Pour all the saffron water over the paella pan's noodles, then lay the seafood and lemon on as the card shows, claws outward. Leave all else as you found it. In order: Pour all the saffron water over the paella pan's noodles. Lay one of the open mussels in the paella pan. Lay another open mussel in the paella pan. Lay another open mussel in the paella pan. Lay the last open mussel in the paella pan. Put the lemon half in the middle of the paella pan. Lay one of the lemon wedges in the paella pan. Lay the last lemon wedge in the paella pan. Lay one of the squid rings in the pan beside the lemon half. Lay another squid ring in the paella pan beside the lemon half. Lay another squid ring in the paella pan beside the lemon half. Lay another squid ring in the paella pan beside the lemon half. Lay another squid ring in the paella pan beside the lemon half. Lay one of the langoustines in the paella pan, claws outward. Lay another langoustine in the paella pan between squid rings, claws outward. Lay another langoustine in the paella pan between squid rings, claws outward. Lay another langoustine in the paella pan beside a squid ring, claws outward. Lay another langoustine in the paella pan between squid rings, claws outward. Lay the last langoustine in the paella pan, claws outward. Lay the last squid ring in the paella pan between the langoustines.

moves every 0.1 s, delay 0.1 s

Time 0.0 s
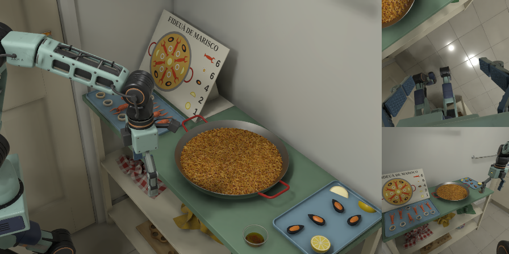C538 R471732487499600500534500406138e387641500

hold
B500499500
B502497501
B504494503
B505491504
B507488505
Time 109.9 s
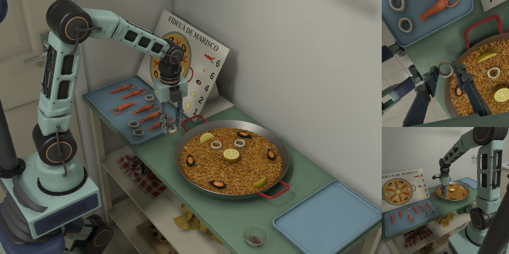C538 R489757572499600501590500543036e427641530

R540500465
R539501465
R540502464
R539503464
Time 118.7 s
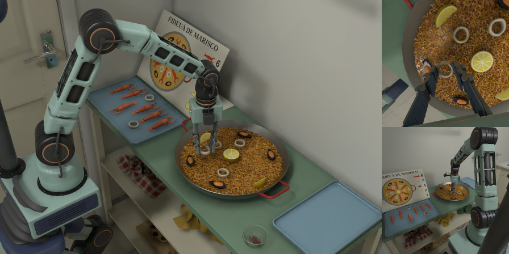C538 R514766556499600500598501519036e443647530

R503519498
R500514500
R499509500
hold
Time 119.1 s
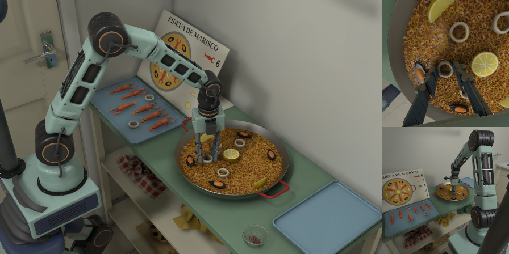C538 R515774555500600500598500519036e449650531

hold
R500501500500500500513
hold
hold
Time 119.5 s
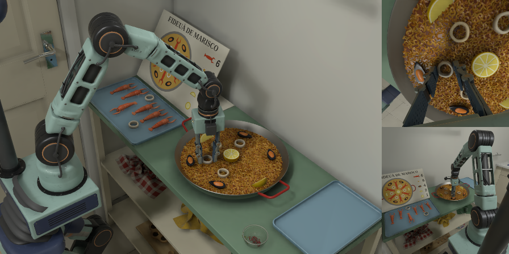C538 R515774555500600500598500519039e449650531

hold
R500499500
R500494500
R499486501
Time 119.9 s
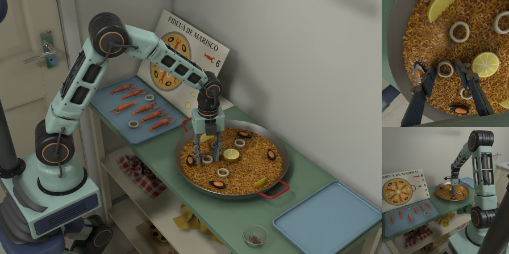C538 R515774555500600500598500519049e449650531

R494476505500501500500
R487471511500502500500
R475473521500504500500
R465480529500506500500
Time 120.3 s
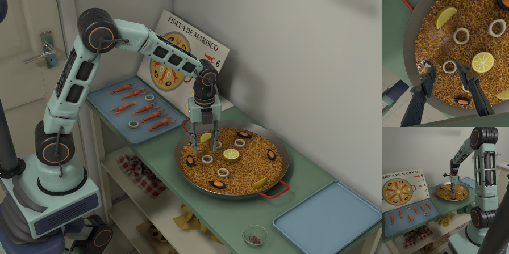C538 R511763558501600500599499517050e442646531

R458486533500507501500
R457492534500508501500
R457496535500508501500
R457498535500508501500
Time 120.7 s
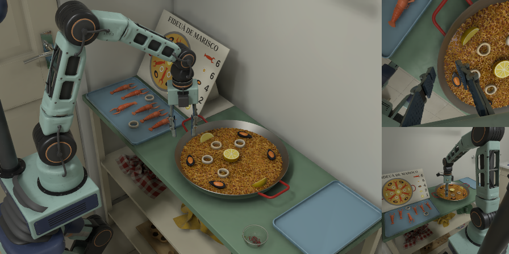C538 R490758574501600500600499504050e428641532

R457499535501508501500
R458501534501508501500
R457501535500508501500
R458503534500508501500
